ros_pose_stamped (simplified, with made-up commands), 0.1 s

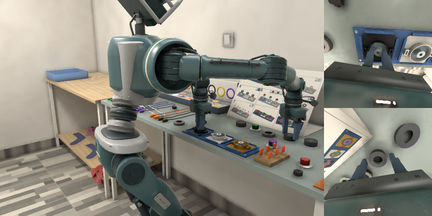R 581 -257 25, 1 0 -100, -24 -97 0, 62. L 297 -7 30, -1 1 -100, 1 -100 -1, 21. Base. Camera -372 -1037 456, 41 87 -26, 90 -43 -3
right_pose: {position: {x: 0.5812, y: -0.2572, z: 0.0247}, orientation: {x: -0.993, y: 0.122, z: -0.003, w: 0.001}}
right_gripper: {position: 0.0624}
left_pose: {position: {x: 0.2967, y: -0.0073, z: 0.0295}, orientation: {x: -1.000, y: -0.004, z: 0.003, w: 0.003}}
left_gripper: {position: 0.0210}
base: {forward: 0.0000, left: 0.0000, turn_left: 0.000}

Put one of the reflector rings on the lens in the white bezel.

right_pose: {position: {x: 0.5817, y: -0.2571, z: 0.0250}, orientation: {x: -0.993, y: 0.122, z: -0.003, w: 0.001}}
right_gripper: {position: 0.0434}
left_pose: {position: {x: 0.2967, y: -0.0073, z: 0.0285}, orientation: {x: -1.000, y: -0.004, z: 0.004, w: 0.002}}
left_gripper: {position: 0.0360}
base: {forward: -0.0001, left: 0.0001, turn_left: 0.000}
